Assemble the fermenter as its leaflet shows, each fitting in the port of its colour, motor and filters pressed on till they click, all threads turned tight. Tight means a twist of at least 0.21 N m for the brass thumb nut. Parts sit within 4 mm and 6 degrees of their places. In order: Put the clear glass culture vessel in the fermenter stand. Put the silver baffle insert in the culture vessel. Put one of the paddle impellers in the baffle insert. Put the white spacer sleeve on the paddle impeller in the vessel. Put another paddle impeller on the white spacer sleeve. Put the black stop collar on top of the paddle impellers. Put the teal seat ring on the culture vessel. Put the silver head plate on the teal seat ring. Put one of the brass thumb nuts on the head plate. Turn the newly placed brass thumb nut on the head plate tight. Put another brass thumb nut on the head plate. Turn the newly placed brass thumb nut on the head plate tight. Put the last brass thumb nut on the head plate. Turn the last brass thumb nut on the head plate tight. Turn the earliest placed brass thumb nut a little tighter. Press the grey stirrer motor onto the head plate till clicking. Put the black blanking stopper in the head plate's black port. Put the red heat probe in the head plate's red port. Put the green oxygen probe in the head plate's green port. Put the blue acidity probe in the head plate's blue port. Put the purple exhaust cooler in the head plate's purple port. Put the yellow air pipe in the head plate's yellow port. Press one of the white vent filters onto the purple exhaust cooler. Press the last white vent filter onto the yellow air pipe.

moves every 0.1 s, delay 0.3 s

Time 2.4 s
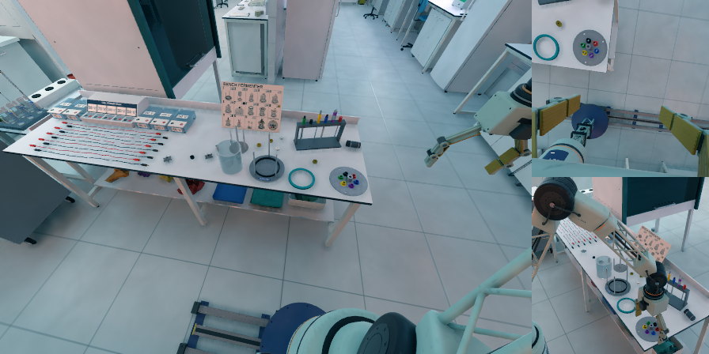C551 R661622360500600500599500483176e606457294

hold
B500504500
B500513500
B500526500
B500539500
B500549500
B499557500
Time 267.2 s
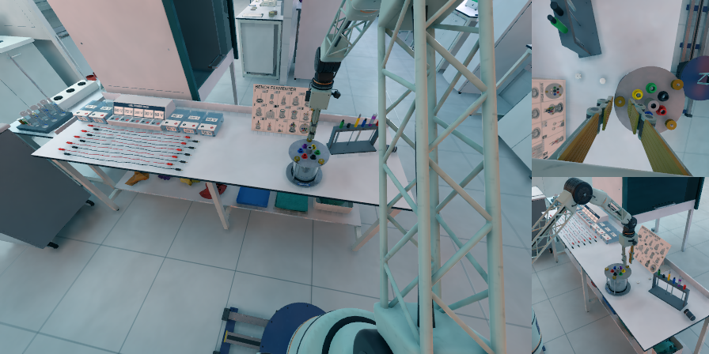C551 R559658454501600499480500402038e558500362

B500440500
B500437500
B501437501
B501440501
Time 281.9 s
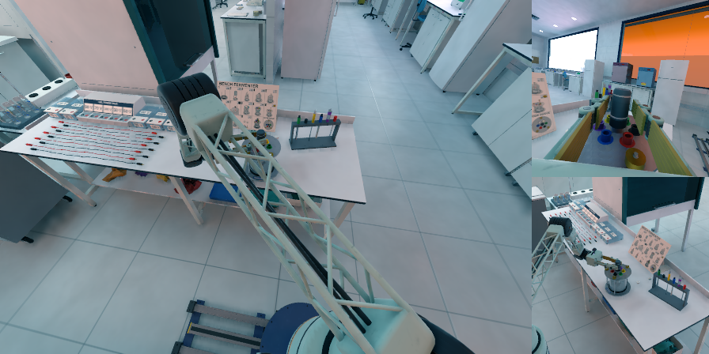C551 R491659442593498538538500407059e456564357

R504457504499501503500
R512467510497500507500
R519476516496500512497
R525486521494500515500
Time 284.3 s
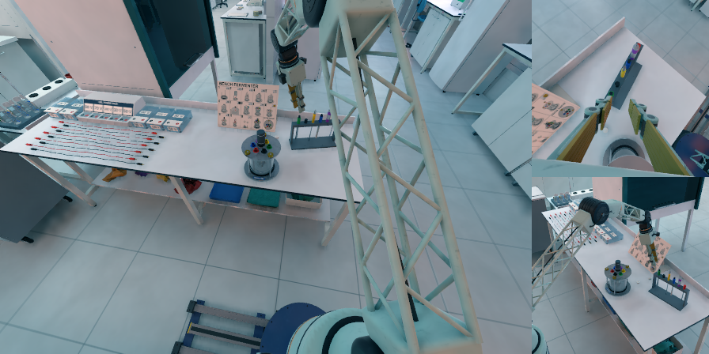C551 R545642490527595512546498411042e535513371

R521526518494498514500
R513524510497499509500
R504520504499500504500
R500509500
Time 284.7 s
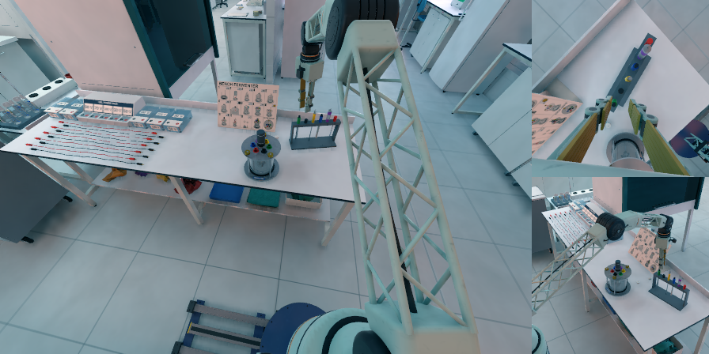C551 R555649499504600501548499412042e552532382

R499504500
hold
hold
R500505500
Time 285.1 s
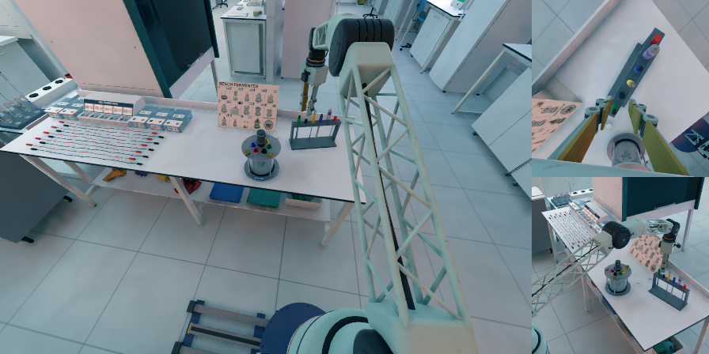C551 R558655501499600498548499412042e558544387

R501510499500499500500
R501517498501498500500
R501523497501497500500
R500527498501497499500
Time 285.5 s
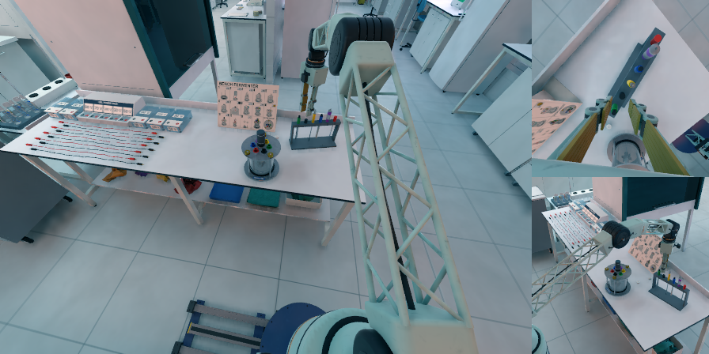C551 R557656501499600499548499413042e557543387

R500527499501498499500
R500519499
R500510500
R500505500
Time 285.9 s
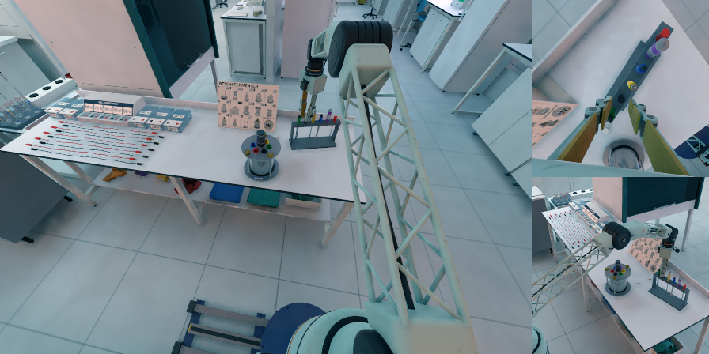C551 R558666500500600499552500414042e557545388

hold
hold
hold
R500500500500500500460
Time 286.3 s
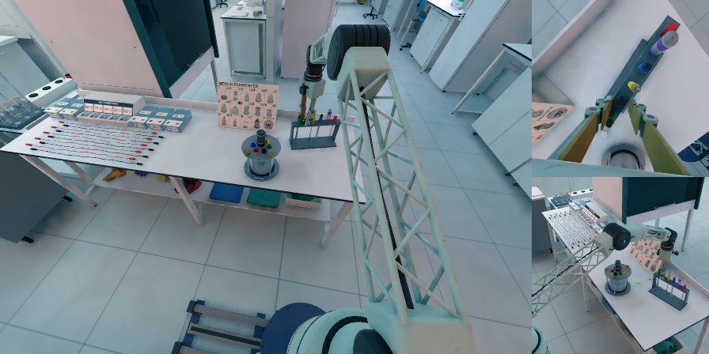C551 R558670500500600500552500415042e557547388

R500500500500500500460
R500500500500500500460
R500500500500500500465
hold
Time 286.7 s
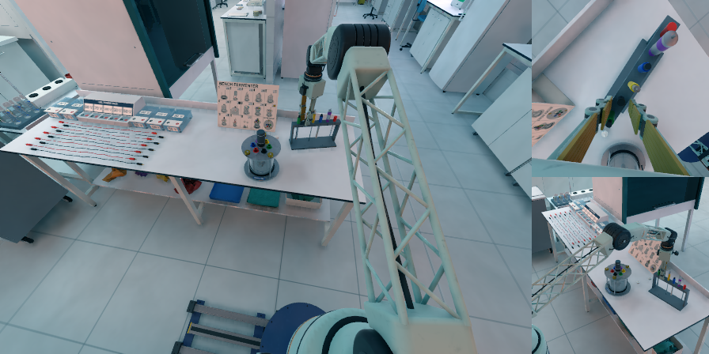C551 R558670500500600500552500415040e557547388

hold
hold
hold
hold
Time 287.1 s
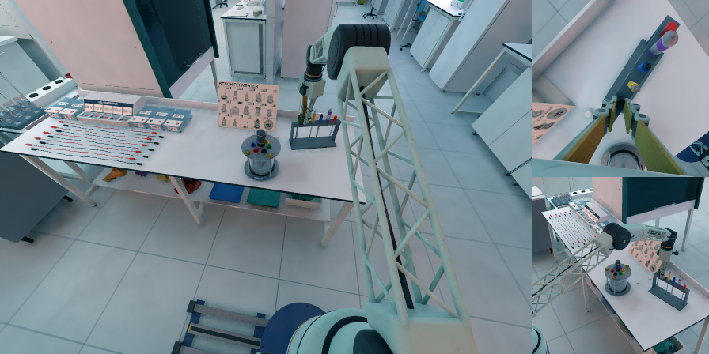C551 R558670500500600500552500415017e557547388

hold
R500493500
R500485500
R500470500
R499459500
R496453495500497500500
R491455489500494500500
R482461479499488500500
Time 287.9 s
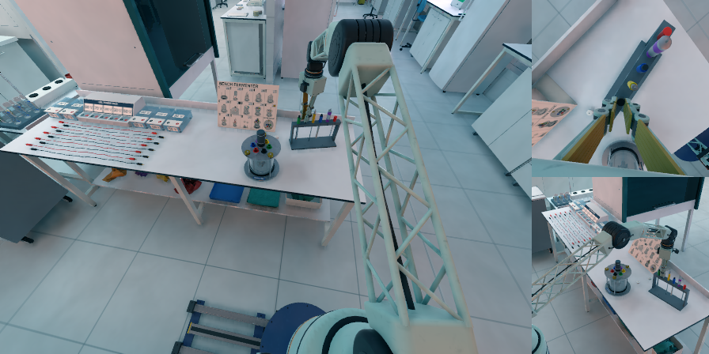C551 R558664500500600501552501415017e557543387

R475467472498483500500
R471473468498481500500
R470478467498481500500
R471482467498481500500
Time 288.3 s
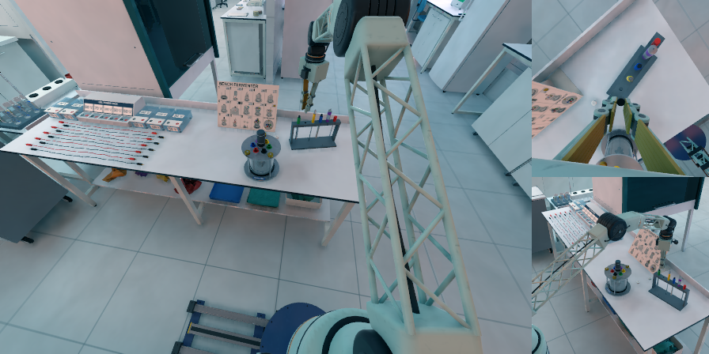C551 R554646495499600502560502420017e555528380

R471485467498481500500
R471486466498480500500
R471487467498480500500
R470488467498481500500
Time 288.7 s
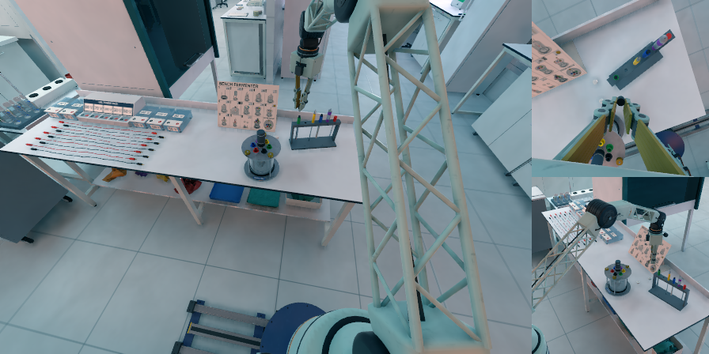C551 R542636482500600502579501439017e549510370

R470489467498481500500
R471491467498481501500
R471491468498481501500
R471492468498481501500
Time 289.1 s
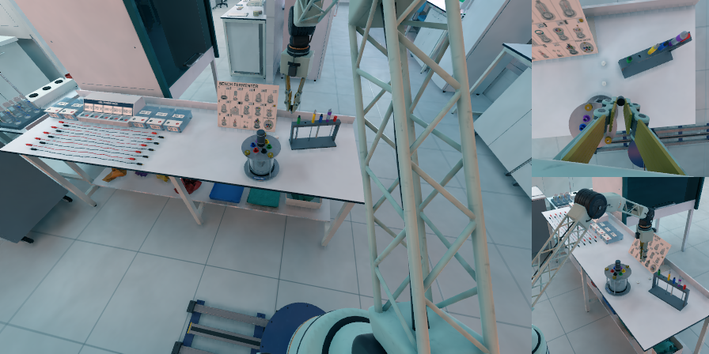C551 R530631468500600502593501464017e542497360

R470493467498480500500
R471495467498480500500
R471497468498481500500
R471501467498481500500
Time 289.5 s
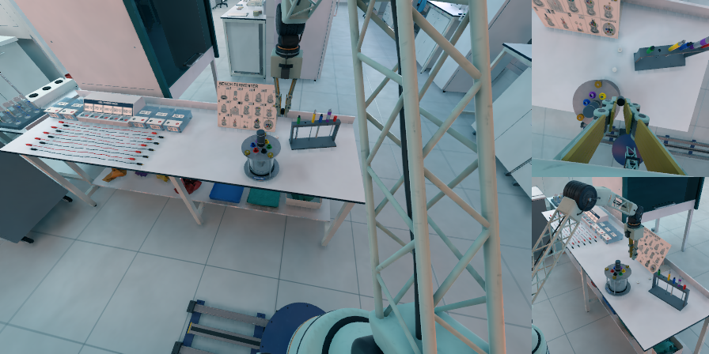C551 R518627454500600502600501491017e536487350

R472506468499482500500
R476516473499484501500
R482526480499488501500
R490539489498493501500
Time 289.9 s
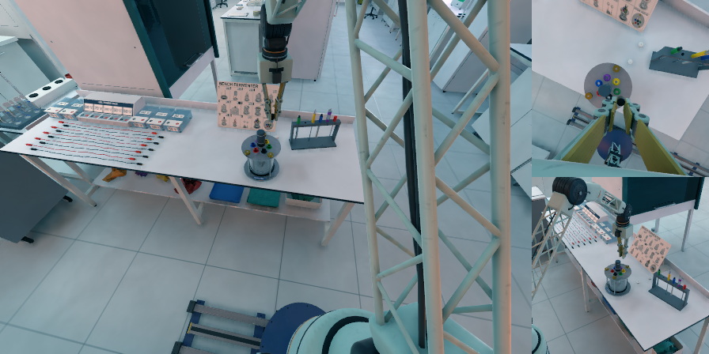C551 R506626440500600501598500520017e530480341

R496548496
R500552500
R501547500
R500533500
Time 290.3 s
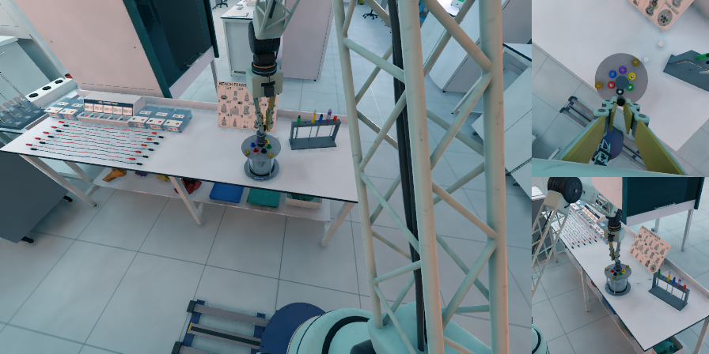C551 R498636431500600500593500537017e525481341

R500520500
R500508500
hold
hold
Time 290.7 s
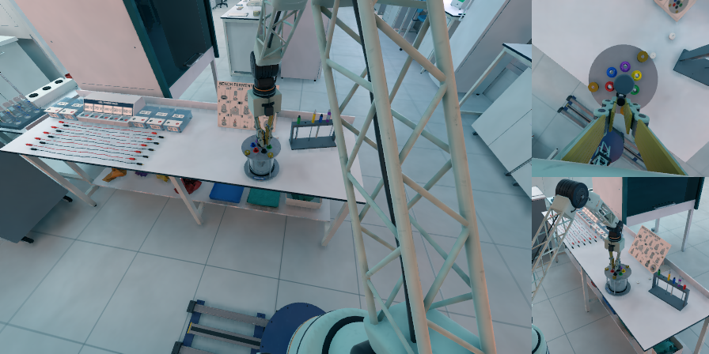C551 R498655431500600499593501537017e523490349

hold
R500502500
R501504499500499500500
R501505499
R501504499
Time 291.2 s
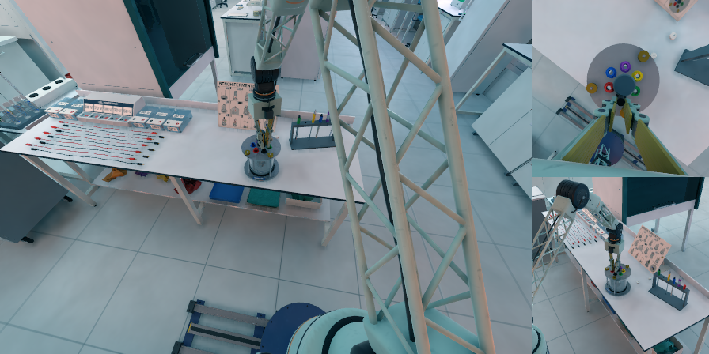C551 R498657431500600500593501537017e522491350

R500505500501500500500
R500505500
R500505500
R500505500
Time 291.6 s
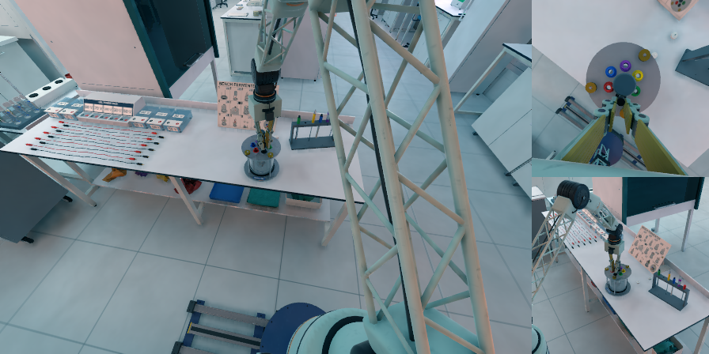C551 R499659431500600500592501538017e522491351

R499505500
R500505500
R500504500
R500505500
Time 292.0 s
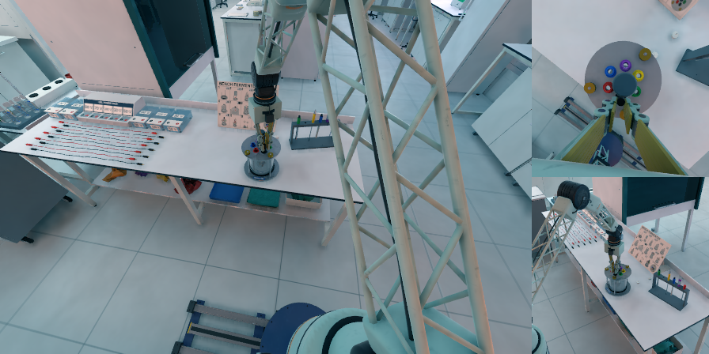C551 R499661431500600500592500538017e522492352

R500504500
hold
hold
R500500500500500499512
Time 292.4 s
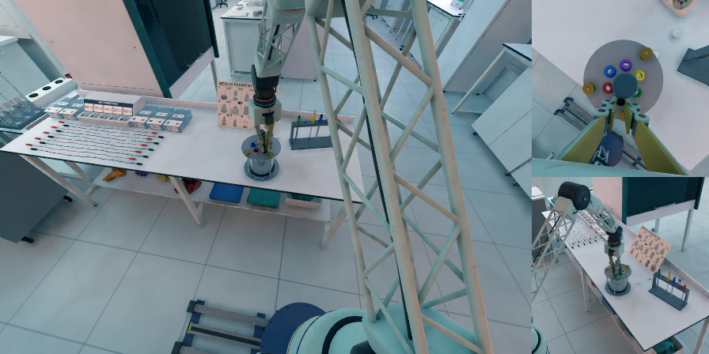C551 R499664431500600500592500538017e522493352

hold
hold
hold
hold
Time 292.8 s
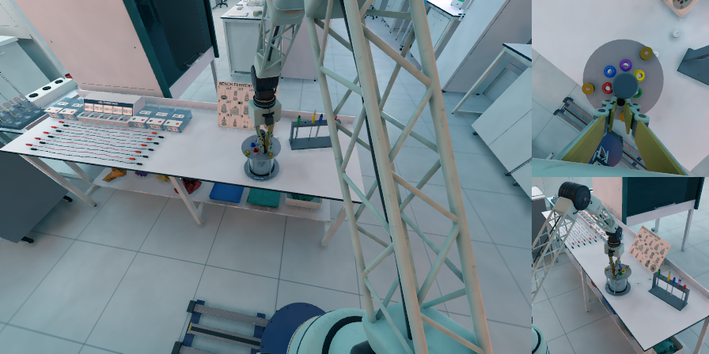C551 R499664431500600501592500538022e522494353

hold
R500498500
R500492500e501493501
R500484500e501484501
R500476501e501477500
R500472500e501475498
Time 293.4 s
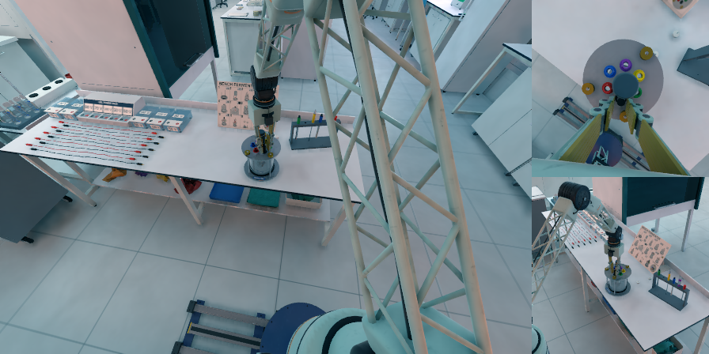C551 R499664431500600501592499538029e521493352

R500474500e501476499
R500477500e501478500
R500480500e500480501
R500481500e500481502
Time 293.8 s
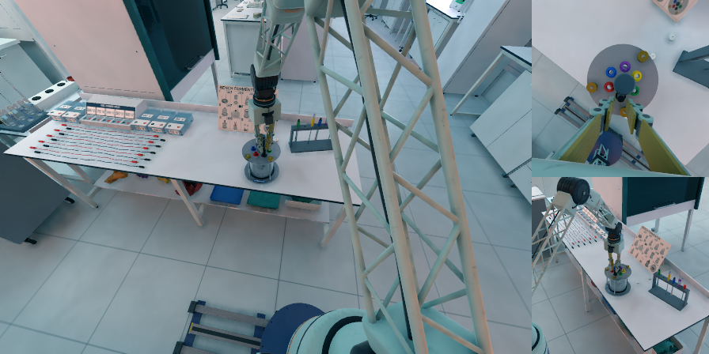C551 R499663431500600501592499538029e522493352

R500486500e500483504
R500494500
hold
hold
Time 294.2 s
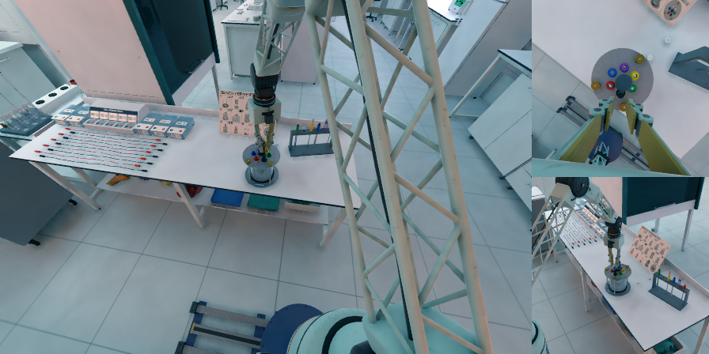C551 R499662431500600501592499538029e522493352

hold
hold
R500493500
R501486501
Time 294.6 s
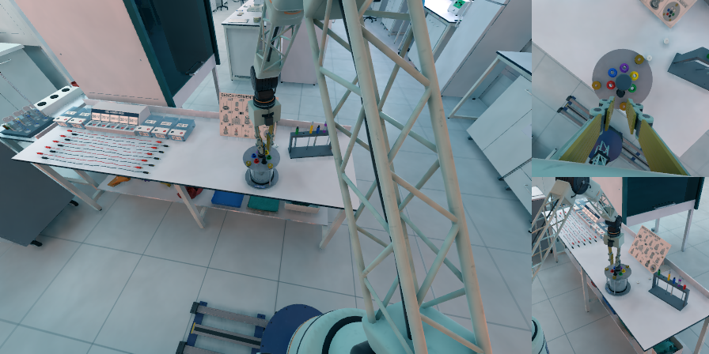C551 R499664431500600501592499538029e521494353

R506477504500503500500
R513473510499506500500
R525476518499511501500
R536482526500516501503
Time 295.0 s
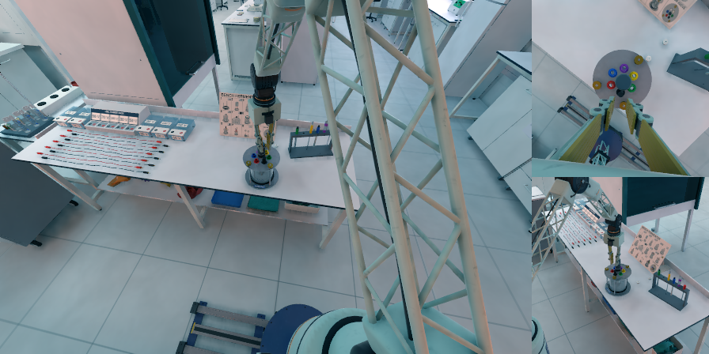C551 R499661431500600501592499538029e522492351

R542489530500518500503
R543493530500519500500
R542497530500519500500
R543499531500519499500
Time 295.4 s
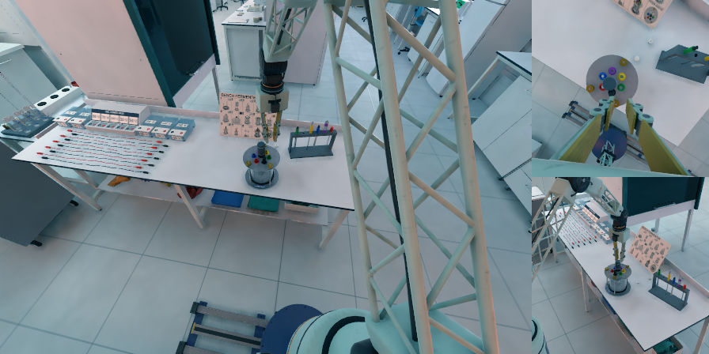C551 R508652438500600501597500524030e529489351

R543500531500519499500
R543501530501519499500
R544502530502519499503
R543503531502519499500
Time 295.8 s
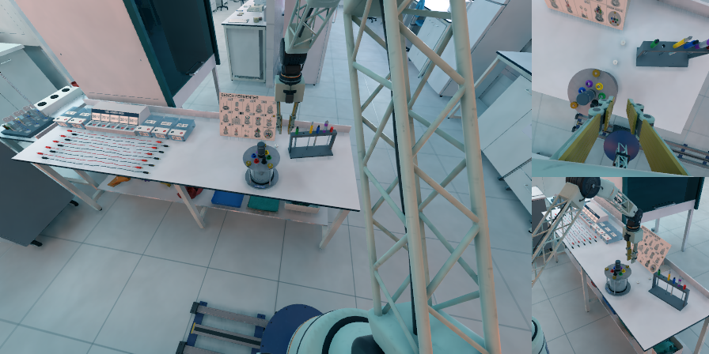C551 R526649451499600499600501496032e539495357

R542504530501519499500
R543504530501519499500
R543505530501519499500
R542505531502518499500
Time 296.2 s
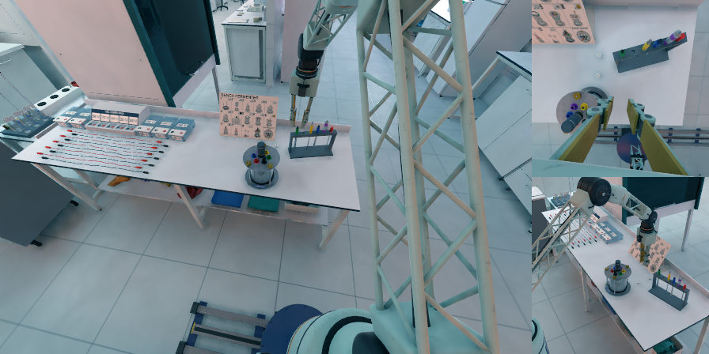C551 R544650464499600499595501469035e550502364

R543506531502518499500
R543506530502519499503
R543508530501519499500
R542509531501519499504
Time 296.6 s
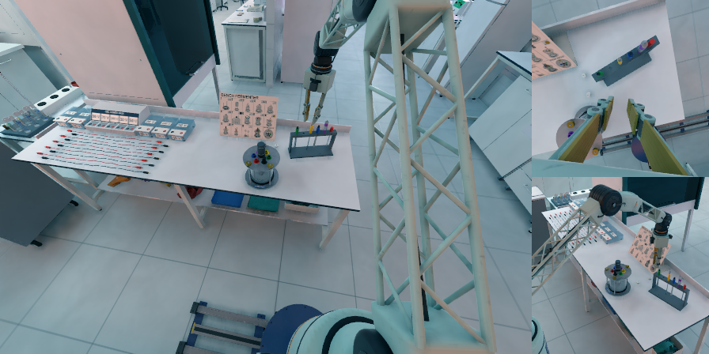C551 R561652476499600499583500444035e560513372

R542510531502519499500
R543511531502519499500
R542513530502518499500
R539518530502517499500
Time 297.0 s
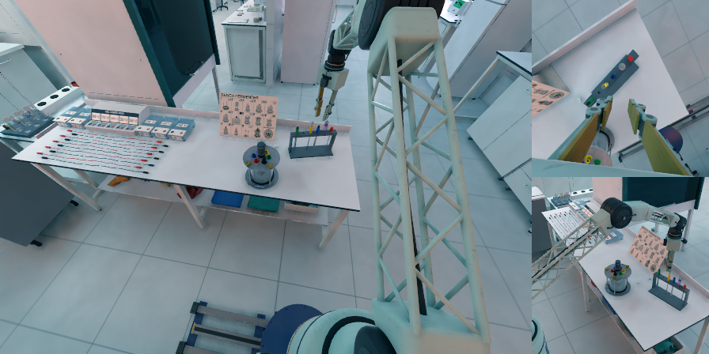C551 R579654489499600498564499423040e570529380

R531522524502514499500
R522525517502510499500
R511523510502505499500
R503519505
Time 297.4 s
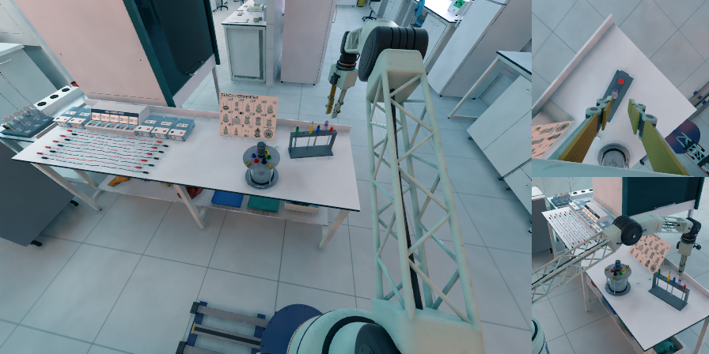C551 R596659501499600499542499409040e580551388

R499510502
hold
hold
hold
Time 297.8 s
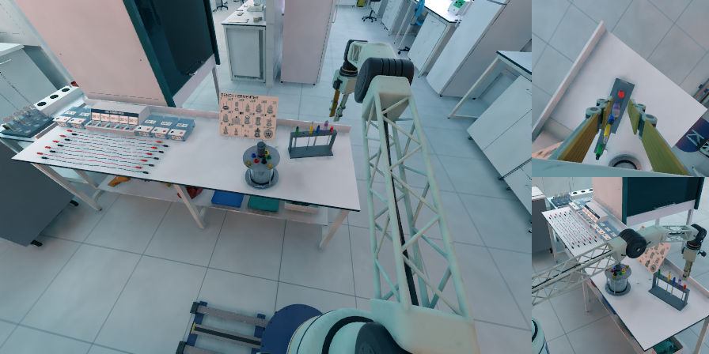C551 R602668506499600499533500406040e583566391

R499505500
R500512500
R500524499500501500500
R501533499
